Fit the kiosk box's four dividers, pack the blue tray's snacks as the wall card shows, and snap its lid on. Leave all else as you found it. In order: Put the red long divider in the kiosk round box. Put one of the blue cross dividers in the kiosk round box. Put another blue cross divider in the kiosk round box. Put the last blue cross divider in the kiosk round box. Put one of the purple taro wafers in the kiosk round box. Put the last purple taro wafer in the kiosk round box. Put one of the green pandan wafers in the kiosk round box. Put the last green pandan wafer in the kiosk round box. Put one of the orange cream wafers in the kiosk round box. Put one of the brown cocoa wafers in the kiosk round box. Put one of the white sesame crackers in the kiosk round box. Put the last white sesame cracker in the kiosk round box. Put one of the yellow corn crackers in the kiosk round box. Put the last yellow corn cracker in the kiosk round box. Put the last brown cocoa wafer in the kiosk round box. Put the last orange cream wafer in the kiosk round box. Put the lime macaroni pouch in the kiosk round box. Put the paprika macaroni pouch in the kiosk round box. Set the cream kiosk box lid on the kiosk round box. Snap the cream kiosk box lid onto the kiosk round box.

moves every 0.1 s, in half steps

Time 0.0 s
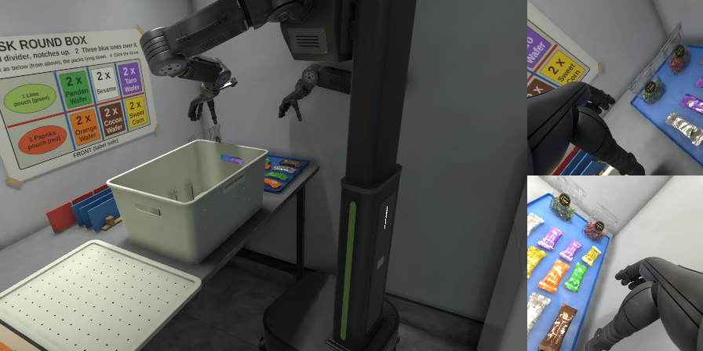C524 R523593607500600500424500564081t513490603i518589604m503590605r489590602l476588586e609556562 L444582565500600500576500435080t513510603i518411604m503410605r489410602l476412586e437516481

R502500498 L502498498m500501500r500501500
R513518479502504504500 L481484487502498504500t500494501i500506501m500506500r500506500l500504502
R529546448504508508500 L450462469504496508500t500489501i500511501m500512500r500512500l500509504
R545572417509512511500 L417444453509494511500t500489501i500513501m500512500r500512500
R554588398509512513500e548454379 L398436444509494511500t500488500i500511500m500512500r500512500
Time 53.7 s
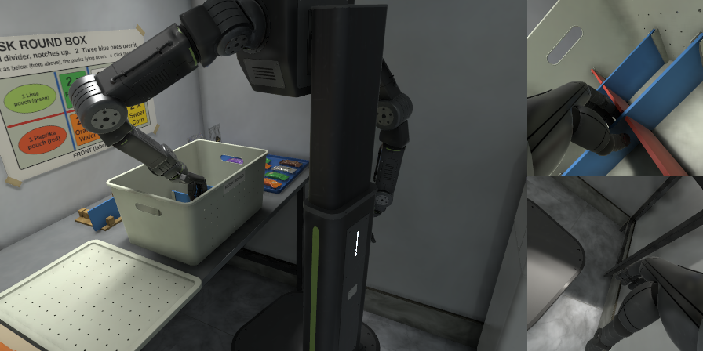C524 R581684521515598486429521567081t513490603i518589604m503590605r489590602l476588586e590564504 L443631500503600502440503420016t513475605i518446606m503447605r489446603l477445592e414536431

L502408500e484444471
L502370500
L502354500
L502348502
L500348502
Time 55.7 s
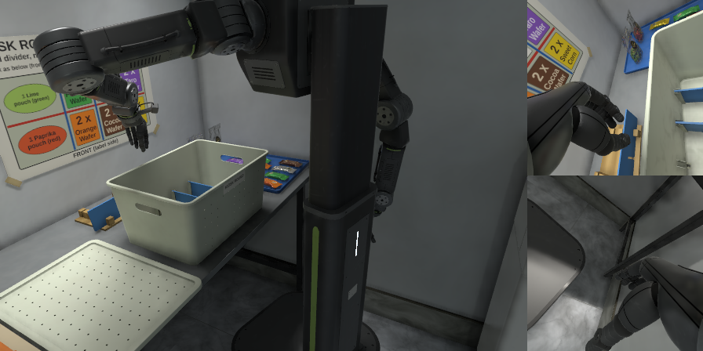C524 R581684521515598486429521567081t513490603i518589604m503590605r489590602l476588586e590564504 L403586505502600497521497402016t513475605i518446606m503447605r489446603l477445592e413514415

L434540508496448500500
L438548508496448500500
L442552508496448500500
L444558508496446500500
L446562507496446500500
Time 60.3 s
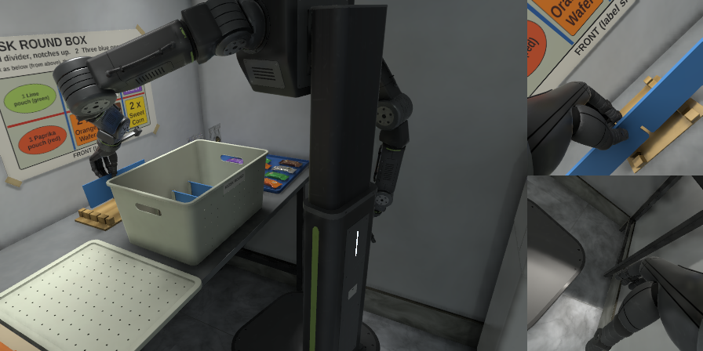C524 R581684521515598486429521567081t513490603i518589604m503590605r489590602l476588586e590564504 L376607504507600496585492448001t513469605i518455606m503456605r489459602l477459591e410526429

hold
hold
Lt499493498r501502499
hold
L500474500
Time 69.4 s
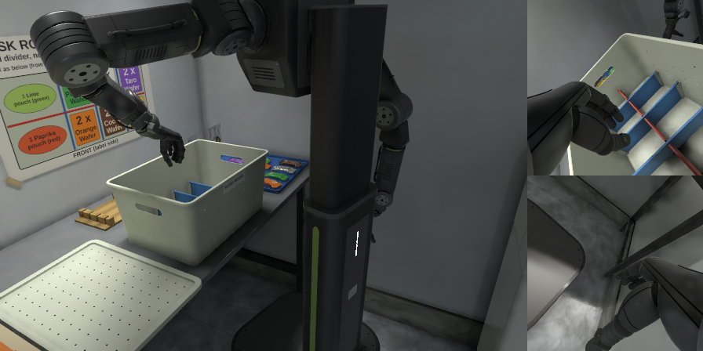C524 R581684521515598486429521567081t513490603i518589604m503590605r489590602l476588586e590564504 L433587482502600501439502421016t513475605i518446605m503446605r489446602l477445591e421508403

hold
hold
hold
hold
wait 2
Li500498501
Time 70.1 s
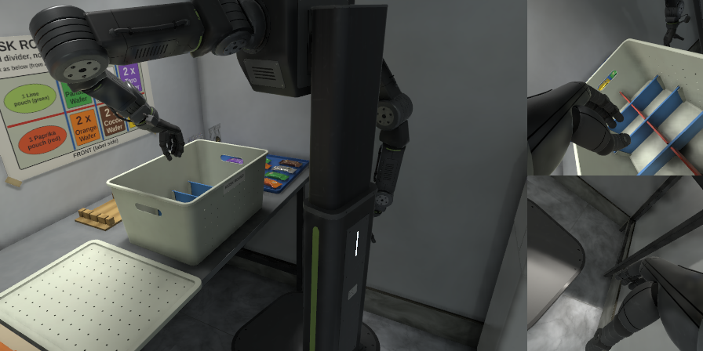C524 R581684521515598486429521567081t513490603i518589604m503590605r489590602l476588586e590564504 L433585482503600500439502421016t513475605i518446605m503446605r489446602l477445591e422506401

Lt499508501i499489502m500506495r500504498
Lt499520502i497477502m501516480r501515487l503510496
Lt500530500i496471499m501515468r502520472l506521483
Lt500528497i496476496m501509467r502516460l506522468
Lm501502477r501506468l502511466
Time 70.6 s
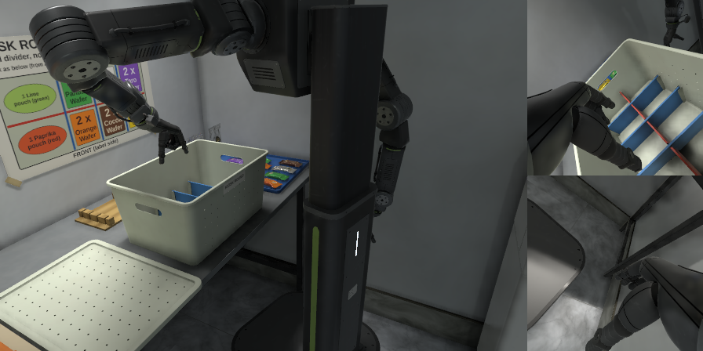C524 R581684521515598486429521567081t513490603i518589604m503590605r489590602l476588586e590564504 L433585482503600500439502421054t513506605i514415605m505463570r492468567l483468567e422506401

Lr500501485l500502479
Lm501500495r500500496l500499490
Lm500500498r500500498
Ll500500497 B500499497
B500497490
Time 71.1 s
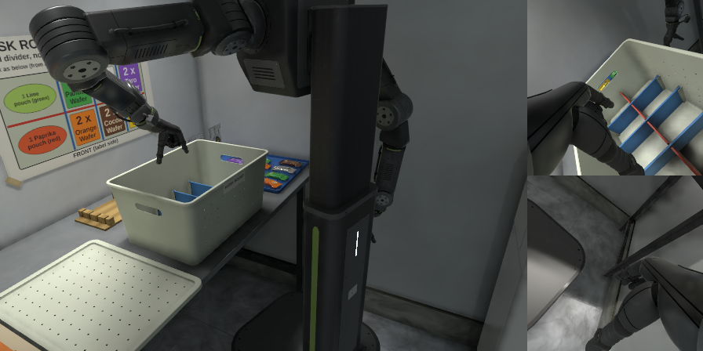C524 R582684521515598486429521568081t513490603i518589604m503590605r489590602l476588586e590564504 L434585483503600501439502421059t512511603i513415605m505463562r491467557l482467551e422506402

B501493478
Lr500499499 B501489465
L502498506500500500500 B501485454
B500482444
B501480436
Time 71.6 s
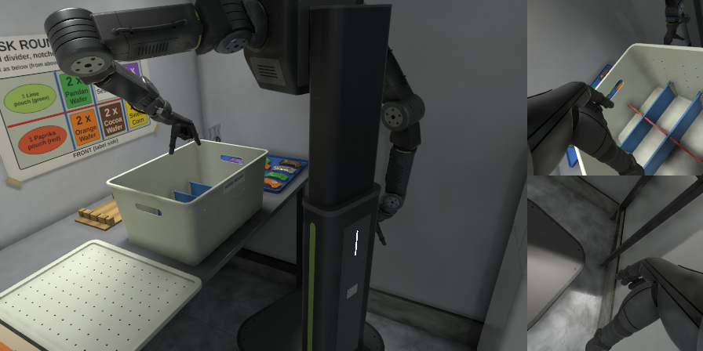C524 R592684518513598483440521578081t513490603i518589604m503590605r489590602l476588586e597564500 L440585502503600500427503431059t512511603i513415605m505463562r492466556l482467550e417506421

B501478428
B501476423
B500474419
B500474417
B500474417
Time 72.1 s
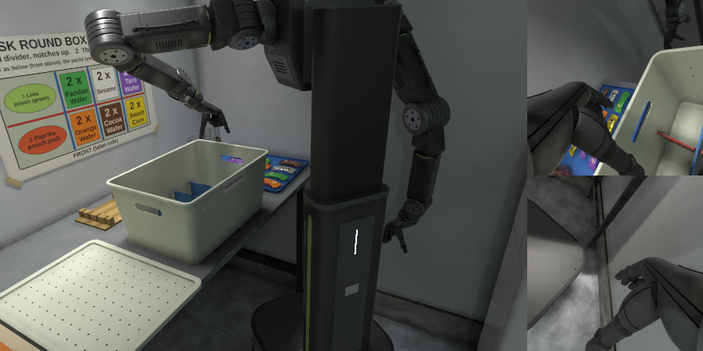C524 R609684507507598480464521591081t513490603i518589604m503590605r489590602l476588586e609564489 L459585535503600499411502454059t512511603i513415605m505463562r492466556l482467550e414506462

B501475420
B501476424
B501478430
B500480437
B500483446
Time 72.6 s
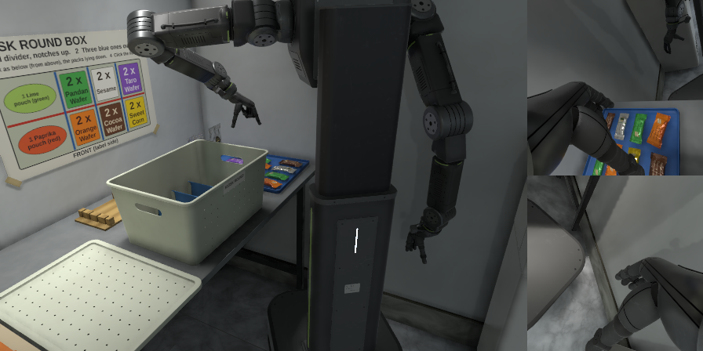C524 R622684494502598479488521597081t513490603i518589604m503590605r489590602l476588586e617564476 L483585558503600498402502478059t512511603i513415605m505463562r492466556l482467550e422506500

B501486456
B501490468
B500494480
hold
hold
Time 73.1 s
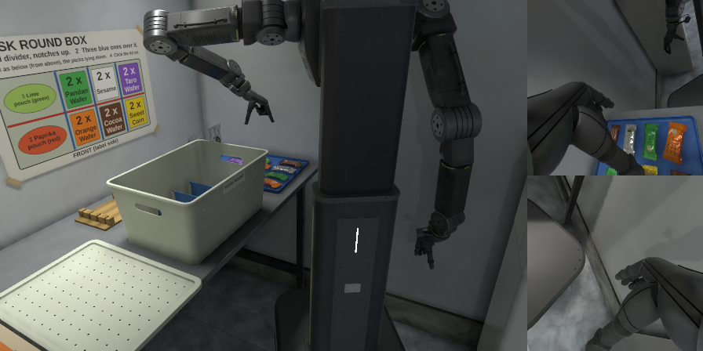C524 R625684488500598479497521598081t513490603i518589604m503590605r489590602l476588586e619564470 L493584564503600498401502486059t512511603i513415605m505463562r492466556l482467550e427506515

hold
hold
hold
L498500504500498500500t501499500i499500500
L479500523496486500500t500494501i499506500
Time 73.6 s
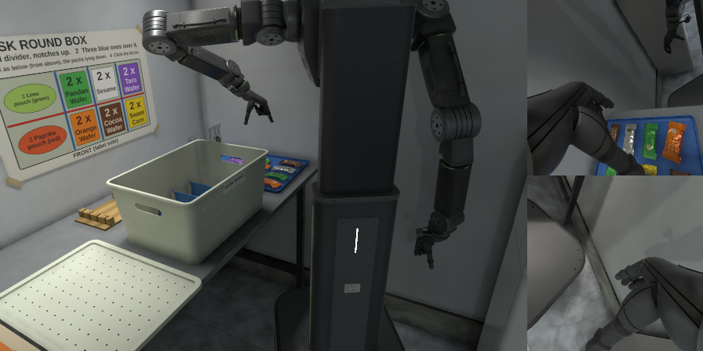C524 R625684488501598479496521598081t513490603i518589604m503590605r489590602l476588586e619564470 L492585565503600498401503486058t513510603i513415605m505463562r492466556l482467550e427506514

L455500545494472498500t500489501i500511500
L436500564490460499500t500485501i500511500
L428504571490454499500t500493501i500502500
L430520569490454497500t501481500i501515500m500500498r500500498l501500498
L436538564492454497500t500496500i500503500m500501500r501500500l501500500
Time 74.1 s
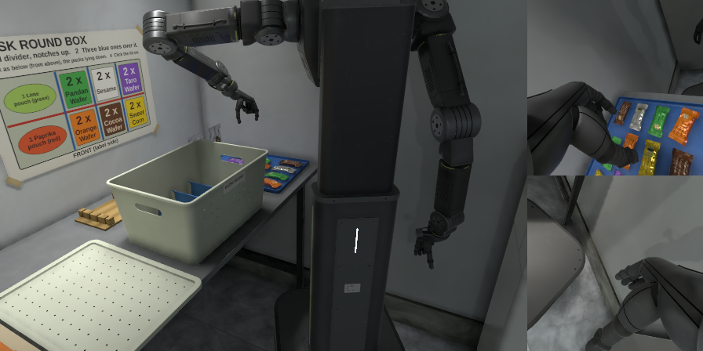C524 R625684488501598479496521598081t513490603i518589604m503590605r489590602l476588586e619564470 L480586576506600493408502460031t513491605i513432606m505463561r492466555l482467549e427506515

L442556558492454495500t500490500i501509500r500500499l500500499
L445566554492452495500t500504500i500495500m500500501r500500501l500500501
L447574549492452495500
L449578547492452495500
L449580547492452497500
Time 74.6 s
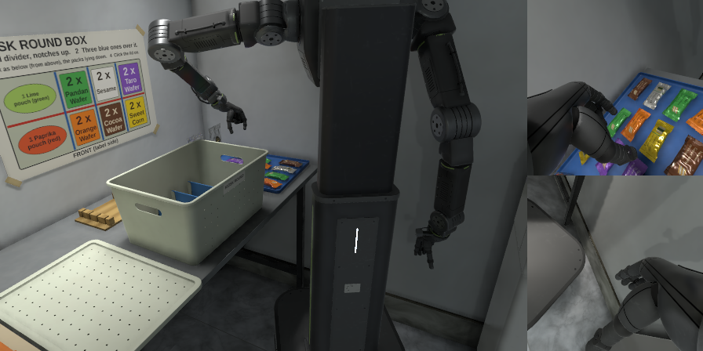C524 R625684488501598479496521598081t513490603i518589604m503590605r489590602l476588586e619564470 L469599587514598489426503433033t513492605i513429606m505463562r492466555l482467550e428512521

L451582545492452497500
L451584545492452495500
L451584545494452494500
L451586547494452494500
L453582545494456496500
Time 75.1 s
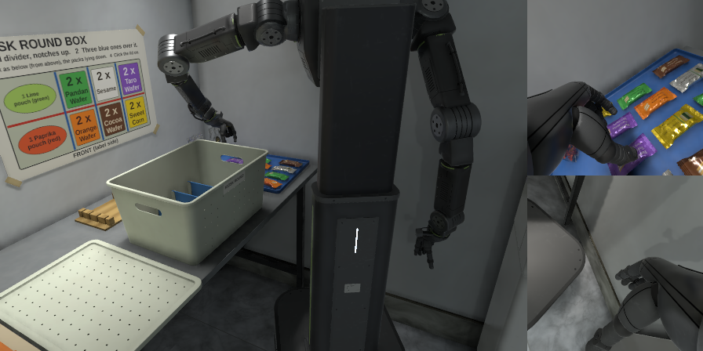C524 R625684488501598479496521598081t513490603i518589604m503590605r489590602l476588586e619564470 L460616596522597489451501413034t513493605i513429606m505463562r492466556l482467550e432522528

L466560532496466498500
L481534517
hold
hold
hold
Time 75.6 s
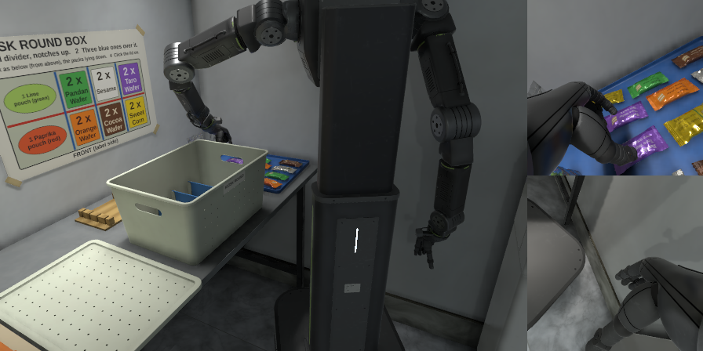C524 R625684488501598479496521598081t513490603i518589604m503590605r489590602l476588586e619564470 L456622600524597490462500408034t513493605i513429606m505463562r492466556l482467550e434528531

L502500498500500500500
hold
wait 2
L502544502
L502584502500498500500e539580514
L502608502e555604511
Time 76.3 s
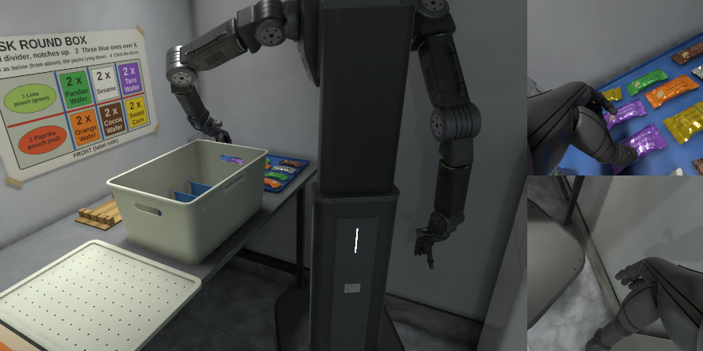C524 R625684488501598479497521598081t513490603i518589604m503590605r489590602l476588586e619564470 L456627600524597490462500408034t513493605i513429606m505463562r492466556l482467550e437533532

L500602498e559598506
L500582496e555580507
L502560496500498502500e544560505
L502536498
L502518498
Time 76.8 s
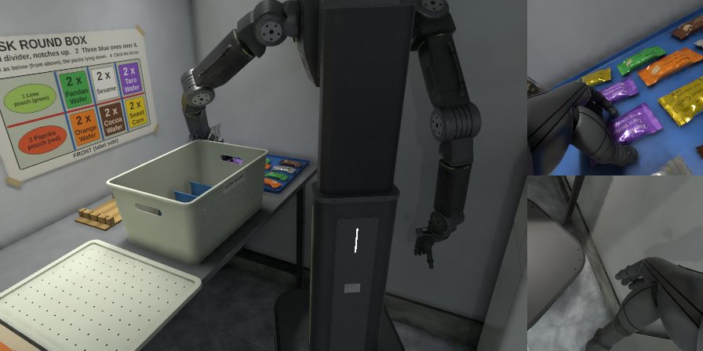C524 R625684488501598479496521598081t513490603i518589604m503590605r489590602l476588586e619564470 L456642600525596490463500407034t513493605i513429606m505463562r492466556l482467550e446548533

hold
Lt500499500i500501500
Lt500493500i500506500
Lt500490500i500510500
Li499510499
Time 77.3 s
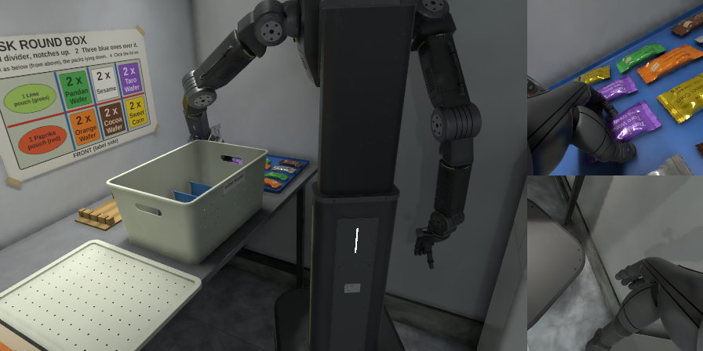C524 R625684488501598479496521598081t513490603i518589604m503590605r489590602l476588586e619564470 L456643599524597490463500407025t514487605i513435606m505463562r492466556l482467550e447549533

Lt499490499i500506499
Lt499496499i500506499
Lt499496499i500505500
Lt499496500
hold
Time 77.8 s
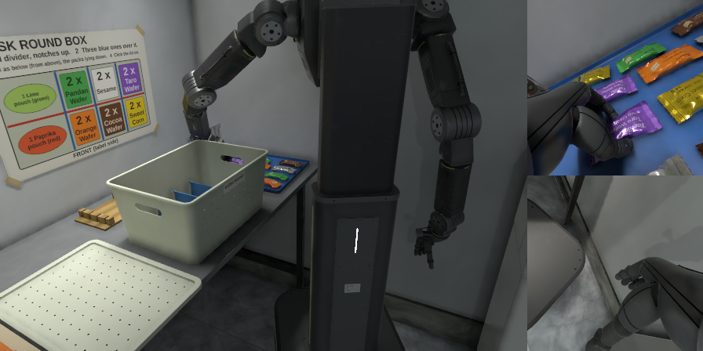C524 R625684488501598479496521598081t513490603i518589604m503590605r489590602l476588586e619564470 L456643599524597490463500407016t513482605i513442605m505463562r492466556l482467550e447549533

Lt499496500
Lt500495499i501505499m500500499r500500499l500500499
Lt500495499i501506499m500500498r500500498l500500498
Lm500500497r500500497
Ll500500498
L502498500t500497499m500500498r500500498
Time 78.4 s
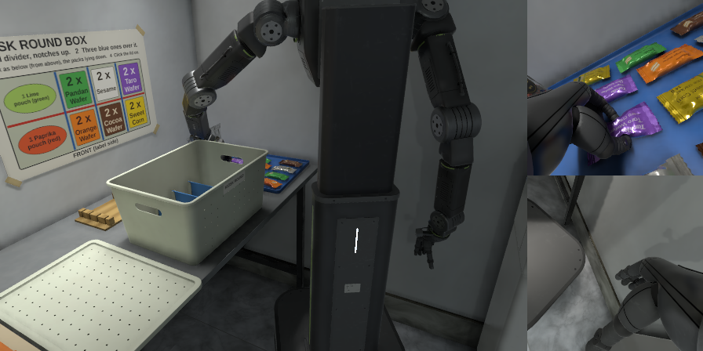C524 R625684488501598479496521598081t513490603i518589604m503590605r489590602l476588586e619564470 L456643599524597490463500407011t513479604i513447605m505463559r492466553l482467548e447549533

L502484500i500502500m500500498r500499498l500499498
L502466500
L500438500
L500422500
L502434498t499500501i499500500m500500501r500500501l501500501
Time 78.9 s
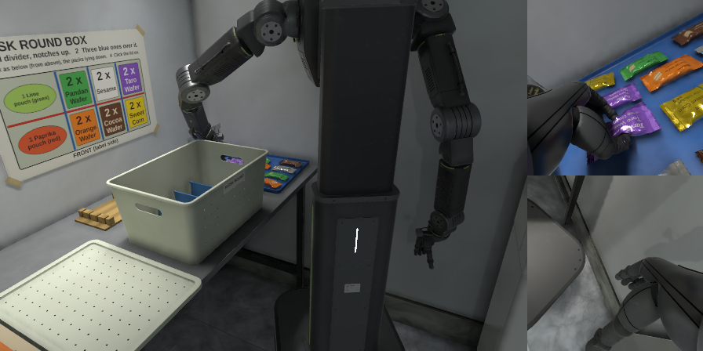C524 R625684488501598479496521598081t513490603i518589604m503590605r489590602l476588586e619564470 L456636600524597490463500407009t513477604i513448605m505463557r492465551l482466546e442543531

L502458500m500500502
Lr500500502l500501502
Lt500499500i500501500m500500502
L502498500
Lr500501501
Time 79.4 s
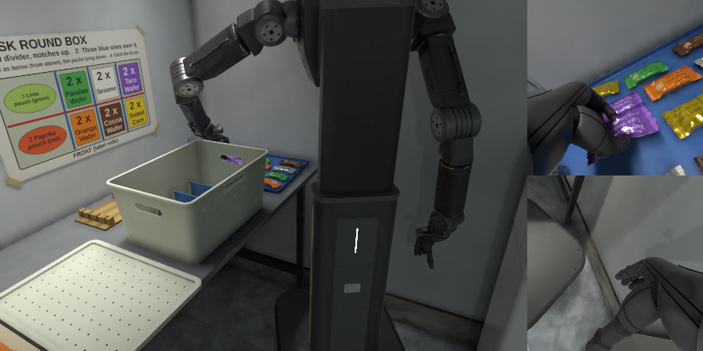C524 R625684488501598479496521598081t513490603i518589604m503590605r489590602l476588586e619564470 L456631600524597490463500407010t513478605i513447605m505464560r492465553l482467548e439539530

L502474494m500500501
L499430488500500502500l501500501
L498390474498500506500
L497366458499498508500r500500501
L498360442499498510500m500500501
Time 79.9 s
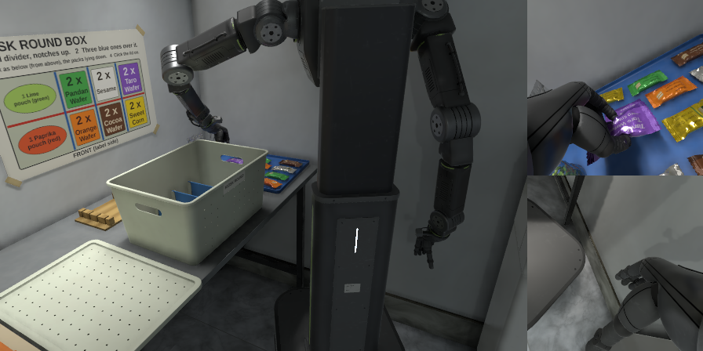C524 R625684488501598479496521598081t513490603i518589604m503590605r489590602l476588586e619564470 L455618597521597490463499407010t513478605i513447605m505464561r492466554l482467549e432527525

L498362432499498510500
L497366422497498512500
L497372414497498512500
L494384402497498514500e500372412
L493402388497498514500
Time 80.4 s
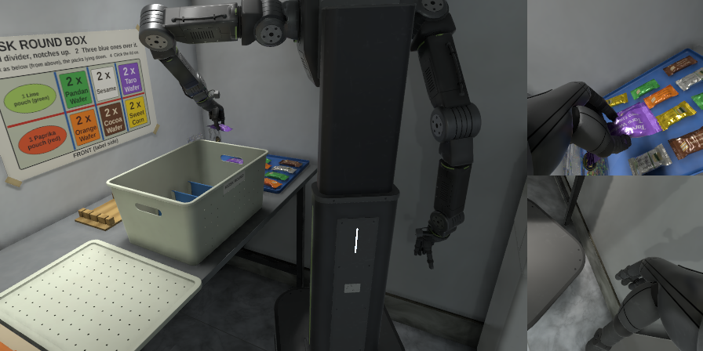C524 R625684488501598479496521598081t513490603i518589604m503590605r489590602l476588586e619564470 L453592582512599490465495406009t513478605i513447605m505464561r492466555l483467549e427500510

L490428372497498514500
L489458360495498512500
L489480352495498512500
L487494351495498512500
L484498349495500514500
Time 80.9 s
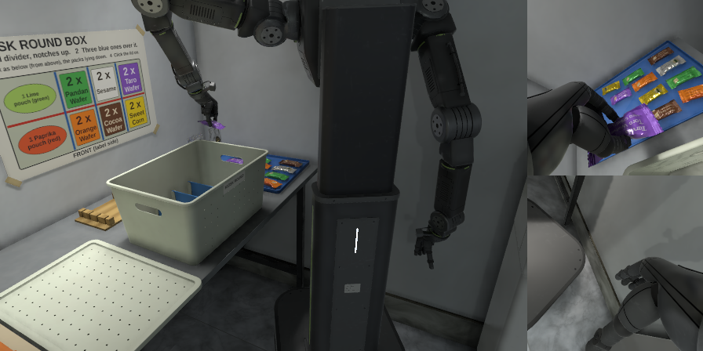C524 R625684488501598479496521598081t513490603i518589604m503590605r489590602l476588586e619564470 L450583555503599489467490406009t513478605i513447605m505464561r492466555l483467549e433480493

L484500349497500514500
L490500372497500512500
L497502416
hold
hold
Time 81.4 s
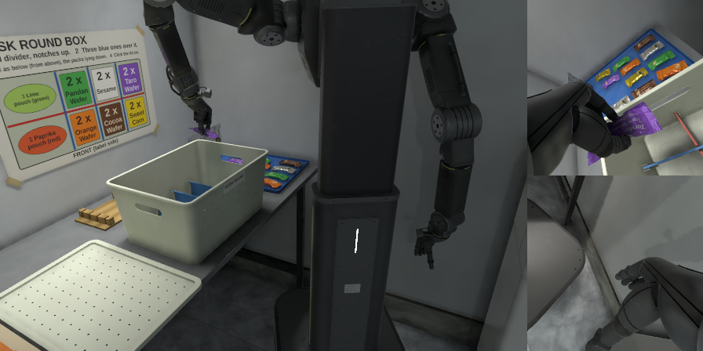C524 R625684488501598479497521598081t513490603i518589604m503590605r489590602l476588586e619564470 L448583533495599488468487406009t513478605i513447605m505464561r492466555l483467549e441476475

L500500500
hold
hold
L502544500
L502590502
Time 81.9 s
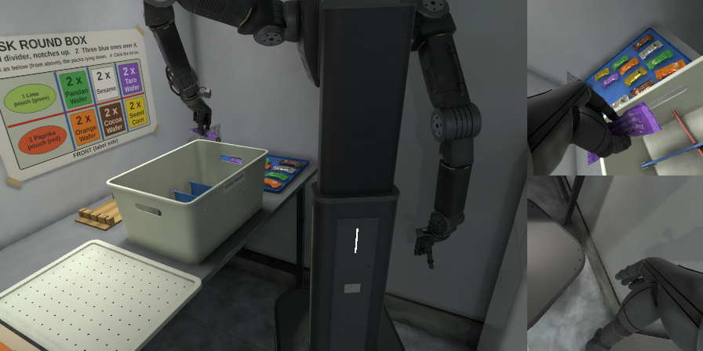C524 R625684488501598479496521598081t513490603i518589604m503590605r489590602l476588586e619564470 L447584532495599487468486406009t513478605i513447605m505464561r492466555l483467549e441477475

L500630502
L500642502
L498646500
L500640500e457604621
L502616498
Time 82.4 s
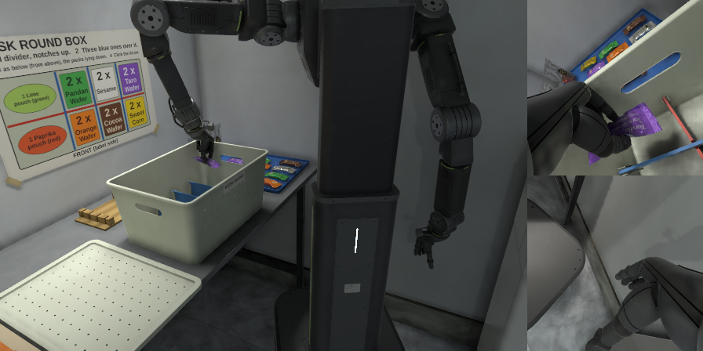C524 R625684488501598479496521598081t513490603i518589604m503590605r489590602l476588586e619564470 L447611533496599487468486406009t513478605i513447605m505464561r492466555l483467549e429495494

L504588498
L504564500
L502554500
L504556498
L504562498
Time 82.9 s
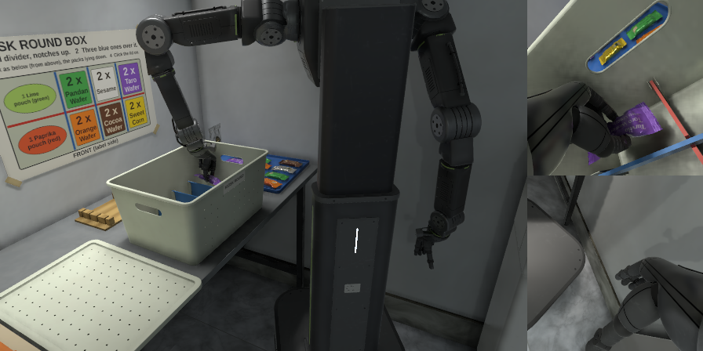C524 R625684488501598479496521598081t513490603i518589604m503590605r489590602l476588586e619564470 L448626532496599487468486406009t513478605i513447605m505464561r492466555l483467549e427507508

L506568498
L506566500
L506548500t500501500i500499500
L504526500t500503500i500495500m500500501
Lt500504500i500493500r500500501l500500501
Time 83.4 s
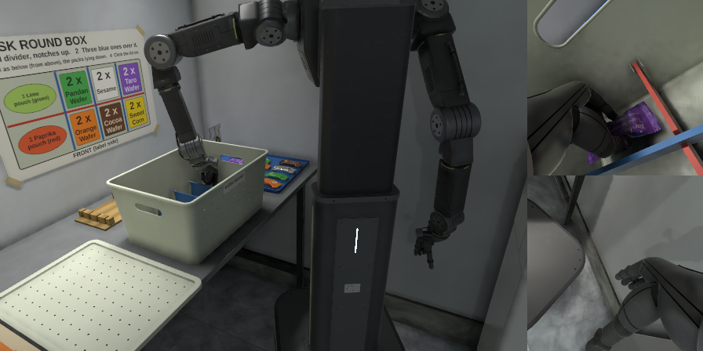C524 R625684488501598479496521598081t513490603i518589604m503590605r489590602l476588586e619564470 L448637532496599487468486406011t513479605i513445605m505464562r492466555l483467549e429518515

Lt500504500i500493500
Li500496500
hold
hold
hold
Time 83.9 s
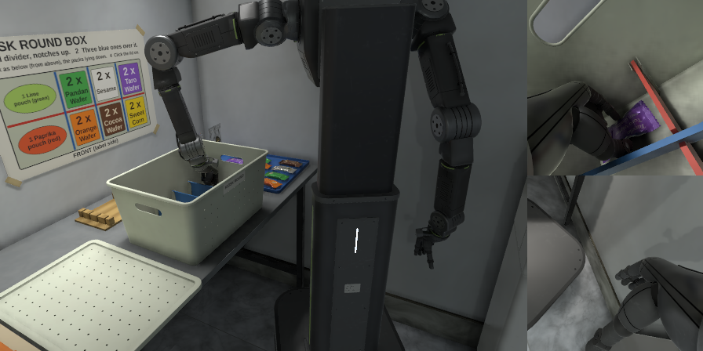C524 R625684488501598479496521598081t513490603i518589604m503590605r489590602l476588586e619564470 L448638532496599487468486406018t512482605i513439605m505464562r492466556l482467550e429518516

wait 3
L500498502
Li499499500
hold
hold
L502480502t500497500i500503500
L502460502t501496499m500500499r500500499l500500499
L502442502i501504499m500500498r500500498l500500498
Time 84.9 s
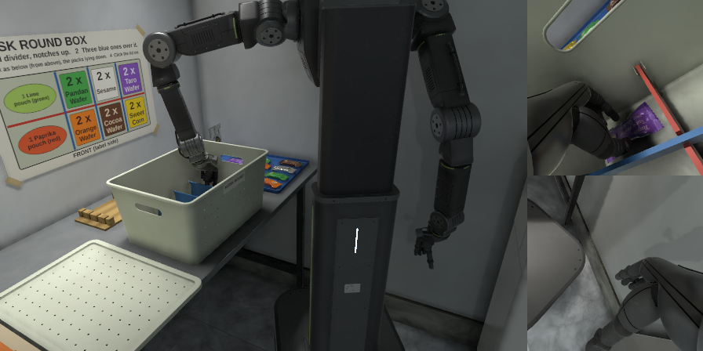C524 R625684488501598479496521598081t513490603i518589604m503590605r489590602l476588586e619564470 L448634532495599487468486406015t513480604i512441605m506464562r492466555l482467550e428516514

L502434500t500497499
L504430500t499500500i500502500m500500501r500500501l500500501
L504428502t500499500i500502500m499500500r499500500l500500501
L504428502m500500499l500500499
L502426502t500501501i500499501m500500501r500500501l500500501
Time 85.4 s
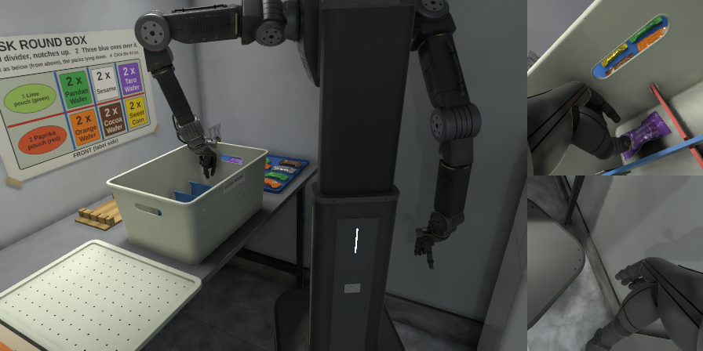C524 R625684488501598479496521598081t513490603i518589604m503590605r489590602l476588586e619564470 L448620532495599487468486406011t513478604i513444605m505464560r491466554l482467549e427504505

L502426500i500498501l500500501
L502424502
L504406502
L502384502
L496366506e555410384
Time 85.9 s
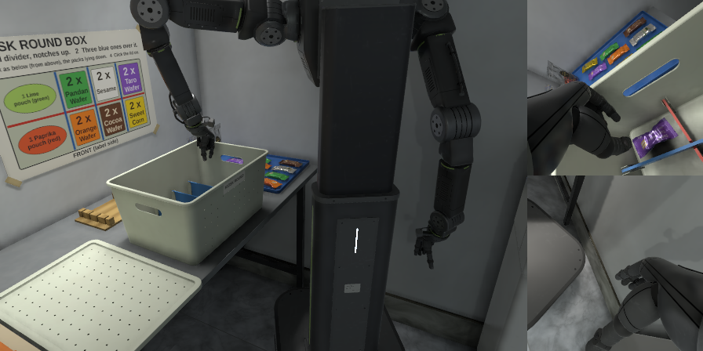C524 R625684488501598479496521598081t513490603i518589604m503590605r489590602l476588586e619564470 L448602532495599487468486406014t513480605i513442606m505464562r492466556l482467550e430489494

L489366515t500501500i499498500e569440359
L464392536502502500500t500507500i499493500
L442424558504504498500t500512500i500488500
L421456583504506496500t500512500i500489500
L416478601506508496500
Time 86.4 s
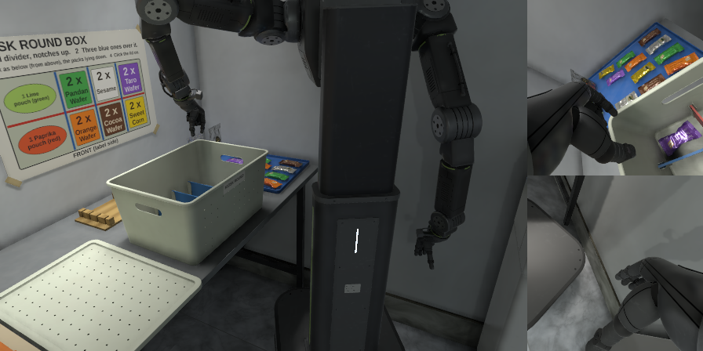C524 R625684488501598479496521598081t513490603i518589604m503590605r489590602l476588586e619564470 L438585541496599488466487407031t512491605i513430606m505464562r492466556l482467550e439485474

L447492614506510498500
L493498617506510498500
L549500603506510500500
L590506589506508500500
L607518581506508500500
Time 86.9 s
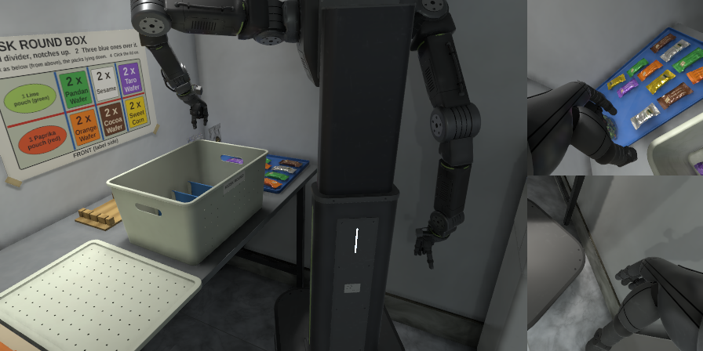C524 R625684488501598479496521598081t513490603i518589604m503590605r489590602l476588586e619564470 L441585561496600492460491409034t512493605i513429606m505464562r492466556l482467550e432492486

L608534585506508498500
L592550596506508498500
L575562606506508496500
L555572611506506498500
L541578614506506498500
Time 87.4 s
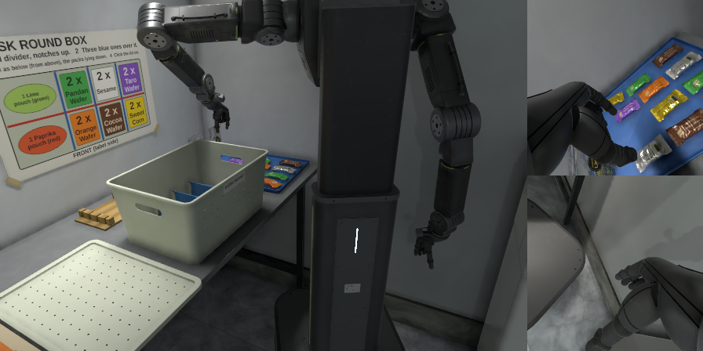C524 R625684488501598479496521598081t513490603i518589604m503590605r489590602l476588586e619564470 L457596581498600495455495411034t513493605i513429606m505464562r492466556l482467550e427502507

L531580614506506498500
L525582615506506500500
L521584615506506500500
L521584615506506500500e539574612
L519584615506506500500
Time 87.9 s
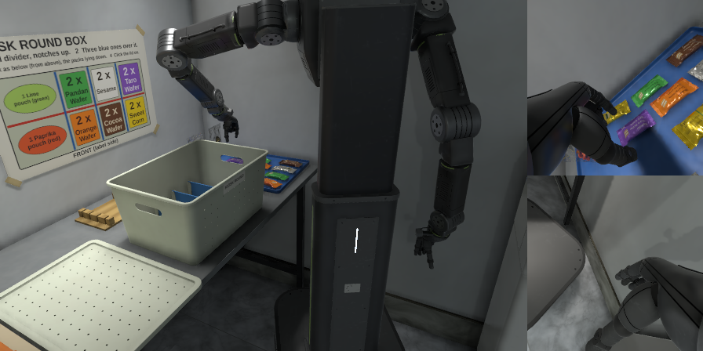C524 R625684488501598479496521598081t513490603i518589604m503590605r489590602l476588586e619564470 L463613603500600498451498413034t513493605i513429606m505464562r492466556l482467550e431518530

L517578611506506500500
L511558581
hold
hold
hold
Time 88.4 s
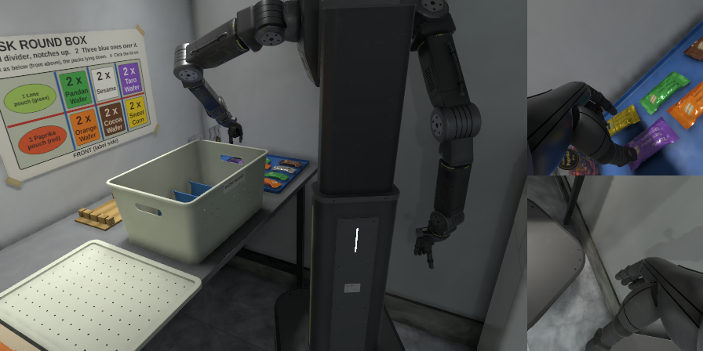C524 R625684488501598479496521598081t513490603i518589604m503590605r489590602l476588586e619564470 L465622616500600500449500414034t513493605i513429606m505464562r492466556l482467550e439530542

hold
L500500500
hold
L500524500500498500500
L500566500500494500500
L502596500500492500500
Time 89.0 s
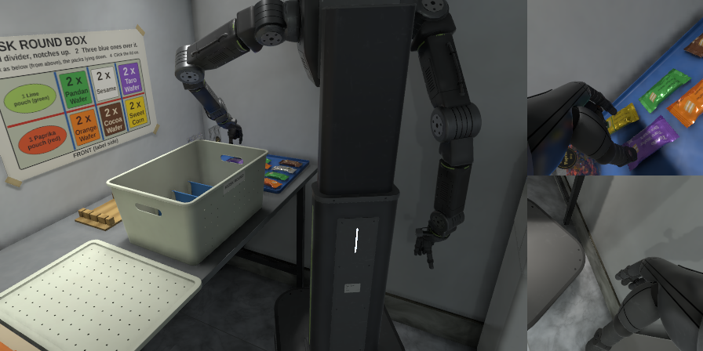C524 R625684488501598479496521598081t513490603i518589604m503590605r489590602l476588586e619564470 L465625616500600500450500414034t513493605i513429606m505464562r492466556l482467550e441532543

L502604500
L502590498
L500572496
L500548496
L500528496
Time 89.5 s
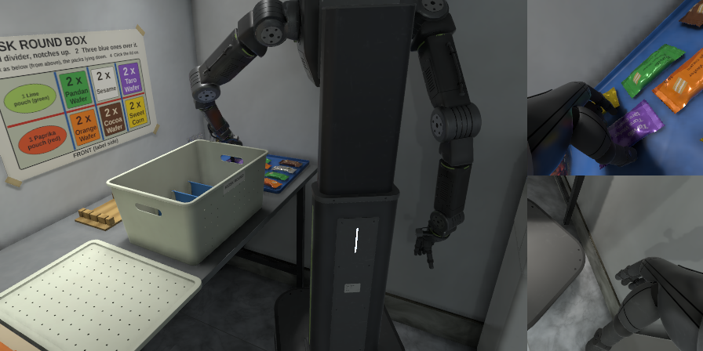C524 R625684488501598479496521598081t513490603i518589604m503590605r489590602l476588586e619564470 L465642616501600500452500412034t513493605i513429606m505464562r492466556l482467550e451547543

hold
hold
Lt500495500i500503500
Lt500489500i500509500
Lt500488500i500510500
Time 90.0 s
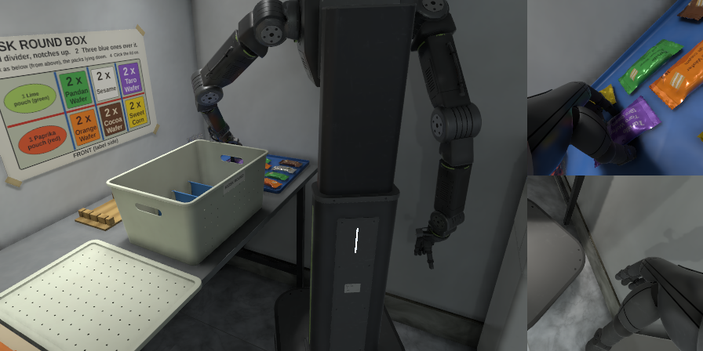C524 R625684488501598479496521598081t513490603i518589604m503590605r489590602l476588586e619564470 L464643616500600500452500412029t513489605i512431606m505464562r492466556l482467550e452549543

Lt500489500i500510500
Lt500496500
Lt500496499i500507499
Li501507499
Lt500495499i501508499m500500498r500500498l500500498
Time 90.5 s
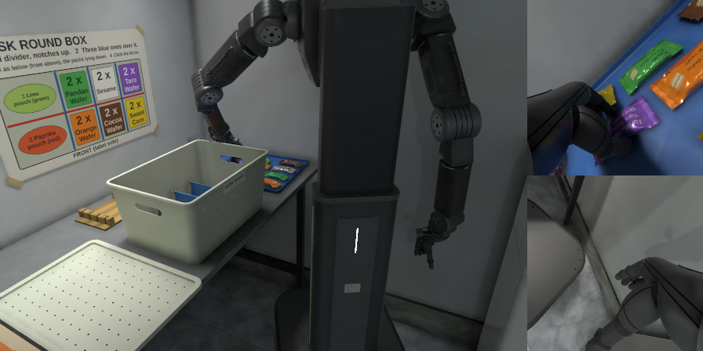C524 R625684488501598479496521598081t513490603i518589604m503590605r489590602l476588586e619564470 L464643616500600500452500412015t513480604i512440606m505464562r492466556l482467550e452549543

Li501506499
Lm500500497r500500497l501500498
L502492500t500497499i500504499l501500498
L502476500m500500498r500500498
L500450502r500499498
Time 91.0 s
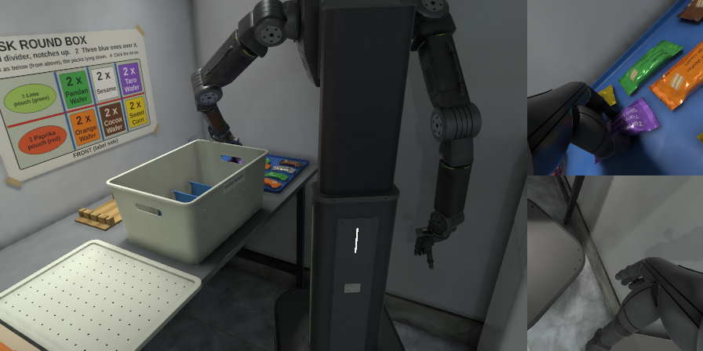C524 R625684488501598479496521598081t513490603i518589604m503590605r489590602l476588586e619564470 L465642616500600500452500412009t513477604i513445605m505464559r492466552l482467547e451548543

L500424500m500499498l500499499e448424505
L500424498t500498500i500502500
L502446496
Li500502500
L502490498
